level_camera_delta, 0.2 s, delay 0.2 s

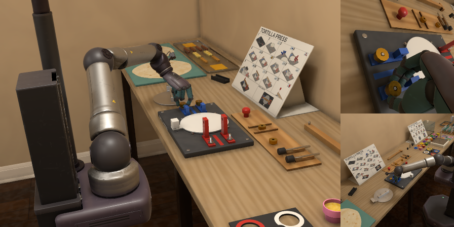R 6 635 1608, 0 100 -1, 85 0 -52, 19, tips 13 29 124, 24 64 125, 6 63 124, -10 41 56, -22 41 51. Base. Camera 682, -3 39 92, 100 7 0

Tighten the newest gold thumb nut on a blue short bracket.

R500500500500500500485t506520494i498491497m500494498r500501500l501499500 B500500500
